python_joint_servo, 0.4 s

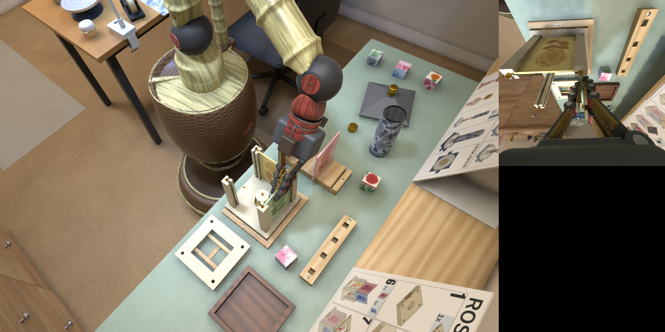R joints 18 1 33 88 -32 56 95, 531 -295 157, -5 -45 -89, 100 -10 0, 3. Torso joints 73. Camera 723 -582 848, -35 38 -86, 82 57 -9
arm.servo_j([0.322, 0.016, 0.581, 1.528, -0.557, 0.981, 1.654])
arm.gripper.move(0.003)
torso.move(0.073)

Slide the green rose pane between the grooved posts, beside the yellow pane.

arm.servo_j([0.325, 0.018, 0.579, 1.527, -0.548, 0.981, 1.645])
arm.gripper.move(0.025)
